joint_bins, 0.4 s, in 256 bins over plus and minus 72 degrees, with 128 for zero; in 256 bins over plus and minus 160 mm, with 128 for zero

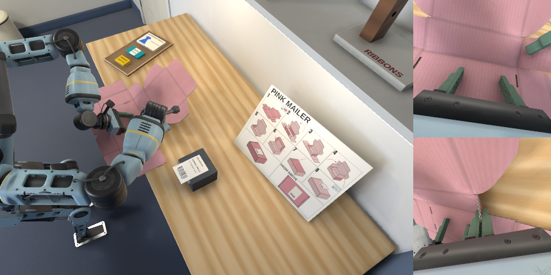R joints 115 34 -93 83 -80 65 30, 589 -120 813, 2 38 -92, 28 -89 -36, 2. L joints 119 2 -120 108 -150 88 -58, 511 -22 780, 79 2 -61, 1 -100 -3, 76. Torso joints 349. Base. Camera 482 -763 1694, 26 48 -84, 88 -47 0

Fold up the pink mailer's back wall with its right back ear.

104 150 147 147 132 96 70 0 126 127 126 126 126 127 129 177 128 128 128 128
